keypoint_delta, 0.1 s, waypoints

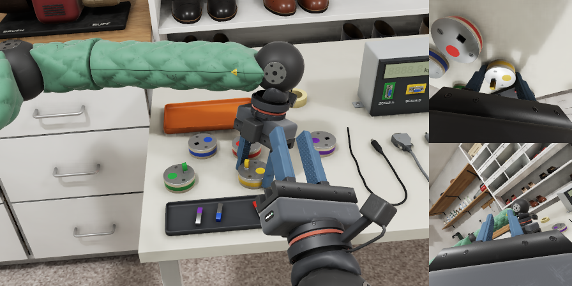R 78 346 472, -11 -38 92, 89 38 26, 30. L 45 568 677, -21 96 -18, 66 0 -75, 59. Camera 585, -3 59 81, 100 5 0

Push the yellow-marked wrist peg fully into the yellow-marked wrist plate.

R506517500489499496491491499 L500500501494500506506500491
